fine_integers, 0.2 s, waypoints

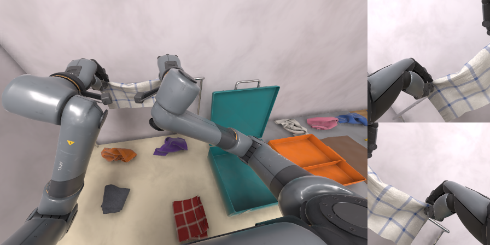R 564 -24 481, 69 0 -72, 72 1 69, 0, tips 17 41 122, 24 55 124, 6 54 124, -13 50 120. L 563 188 481, 68 1 -74, -74 -1 -68, 0, tips 17 -41 122, 24 -56 124, 6 -55 124, -13 -53 121. Base. Head -10 45. Camera 130 -13 681, 70 -12 -71, -17 -98 0
56380,-2397,48077,17667,17786,7144,0,1667,4117,12249,2419,5475,12408,560,5357,12439,-1282,4966,11985,56279,18788,48077,-17964,17798,-6922,0,1736,-4145,12193,2432,-5620,12435,560,-5550,12374,-1312,-5305,12058,0,0,0,-1736,7864

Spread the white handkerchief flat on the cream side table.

56052,-3867,44583,18213,18298,6579,0,1844,5046,11930,2416,4834,12172,560,5154,12326,-1290,4970,11984,55970,17315,44601,-18350,18197,-6411,0,1830,-4849,11962,2425,-5037,12208,560,-5380,12297,-1321,-5310,12057,-10,0,2,-1733,7864
